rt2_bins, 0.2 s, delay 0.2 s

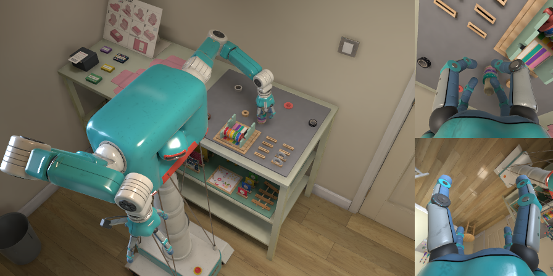R 316 -385 509, 0 0 -100, 0 100 0, 126, tips 0 -73 123, 72 0 123, 0 72 123, -72 0 123. L 215 532 128, 13 4 -99, -23 -97 -7, 38, tips 0 26 123, 25 0 123, 0 -26 123, -26 0 122. Base. Camera 733 -674 1443, -38 53 -75, 83 55 -3

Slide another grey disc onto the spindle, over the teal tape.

0 128 128 128 128 128 128 0 128 128 128 128 128 128 128 128 128 128 128 128 151 109 116 133 117 104 187 128 131 130 134 128 130 128 124 131 124 128 131 128 128 128
